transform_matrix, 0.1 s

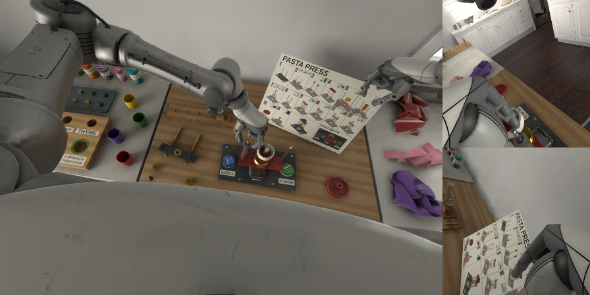R 529 -369 1155, 1 0 -100, 82 58 1, 14, tips 15 30 134, 17 72 136, 7 47 80, -11 44 72. L 389 -39 1026, -20 4 -98, 26 97 -2, 18, tips 15 -26 134, 17 -75 135, 7 -47 78, -11 -43 71. Base. Head 9 66. Camera 115 7 1583, 40 6 -91, 15 -99 0
right matrix: -0.578 0.816 0.010 0.529 0.816 0.578 0.003 -0.369 -0.003 0.010 -1.000 1.155; gripper: 0.014; thumb: 0.015 0.030 0.134; index: 0.017 0.072 0.136; middle: 0.007 0.047 0.080; ring: -0.011 0.044 0.072
left matrix: -0.945 0.261 -0.198 0.389 0.259 0.965 0.036 -0.039 0.201 -0.018 -0.979 1.026; gripper: 0.018; thumb: 0.015 -0.026 0.134; index: 0.017 -0.075 0.135; middle: 0.007 -0.047 0.078; ring: -0.011 -0.043 0.071
base: 0.000 0.000 0.000
head: 0.151 1.149

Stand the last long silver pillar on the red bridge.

right matrix: -0.577 0.816 0.010 0.528 0.816 0.577 0.003 -0.369 -0.004 0.010 -1.000 1.155
left matrix: -0.947 0.252 -0.200 0.395 0.250 0.968 0.035 -0.038 0.202 -0.017 -0.979 1.053; gripper: 0.020; thumb: 0.015 -0.025 0.134; index: 0.017 -0.076 0.135; middle: 0.006 -0.047 0.080
